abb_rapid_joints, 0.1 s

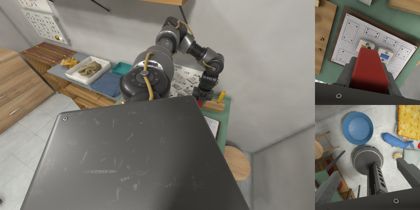R joints 167 61 -135 140 -84 40 -162, 308 -402 544, 0 0 -100, -64 -76 0, 110. L joints 88 71 -114 106 -65 -8 8, 402 498 218, 1 1 -100, 90 -44 0, 42. Torso joints 933. Base. Head 80 52. Camera 61 71 822, 11 61 -79, 98 -17 0
T_ROB_R: MoveAbsJ [166.5,60.6,-134.8,140.0,-83.6,40.2,-162.4], vmax, fine, tool0;
T_ROB_R: g_MoveTo 110.0;
T_ROB_L: MoveAbsJ [88.4,70.6,-114.0,105.8,-65.4,-7.8,7.6], vmax, fine, tool0;
T_ROB_L: g_MoveTo 41.9;
Set_torso [932.9];
Set_base [0.0,0.0,0.0];
Set_head [79.9,52.2];

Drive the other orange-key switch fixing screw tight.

T_ROB_R: MoveAbsJ [166.1,60.0,-134.6,139.7,-83.2,40.2,-162.1], vmax, fine, tool0;
T_ROB_L: MoveAbsJ [87.3,70.5,-114.4,105.0,-63.8,-8.2,6.4], vmax, fine, tool0;
T_ROB_L: g_MoveTo 31.9;
